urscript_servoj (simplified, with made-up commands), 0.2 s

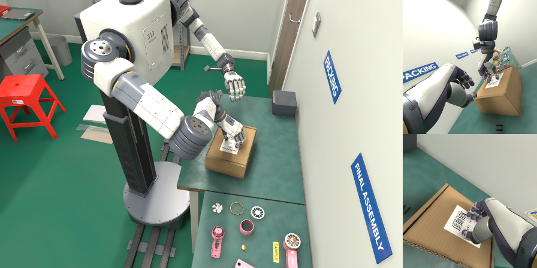R joints 68 13 -115 108 20 -82 111, 423 32 99, 3 0 -100, 100 7 3, 35, tips 14 22 124, 21 72 125, 4 73 125, -13 73 122, -28 75 109. L joints -31 58 -11 112 -19 33 54, 360 208 169, 41 -60 -69, -38 57 -73, 16, tips 15 -31 124, 21 -62 125, 4 -63 125, -12 -63 122, -27 -65 110. Torso joints 839. Base. Camera 600 -735 965, -26 63 -73, 92 39 1
right: servoj([1.1888, 0.2211, -2.0116, 1.8811, 0.3535, -1.4269, 1.9418])
right: rq_move(161)
right: set_thumb([0.014, 0.022, 0.124])
right: set_index([0.021, 0.072, 0.125])
right: set_middle([0.004, 0.073, 0.125])
right: set_ring([-0.013, 0.073, 0.122])
right: set_little([-0.028, 0.075, 0.109])
left: servoj([-0.5329, 1.0103, -0.1846, 1.9592, -0.3291, 0.5825, 0.9407])
left: rq_move(211)
left: set_thumb([0.015, -0.031, 0.124])
left: set_index([0.021, -0.062, 0.125])
left: set_middle([0.004, -0.063, 0.125])
left: set_ring([-0.012, -0.063, 0.122])
left: set_little([-0.027, -0.065, 0.110])
set_torso([0.839])
set_base([0.000, 0.000, 0.0000])

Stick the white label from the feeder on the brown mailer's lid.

right: servoj([1.1871, 0.2228, -2.0137, 1.8797, 0.3487, -1.4271, 1.9423])
right: rq_move(158)
right: set_thumb([0.016, 0.021, 0.124])
right: set_index([0.021, 0.072, 0.126])
left: servoj([-0.5277, 1.0104, -0.1883, 1.9554, -0.3296, 0.5867, 0.9432])
left: set_ring([-0.012, -0.062, 0.121])
